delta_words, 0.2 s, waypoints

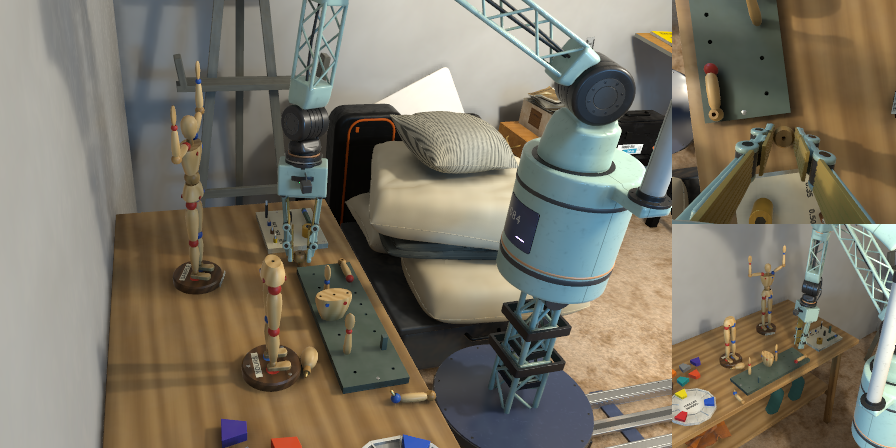R -37 849 1303, 1 99 -13, -100 1 -1, 33. Camera 889, 3 50 86, 100 -7 0

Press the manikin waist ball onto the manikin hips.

R up 19 near 1 tipaway 0 close 33
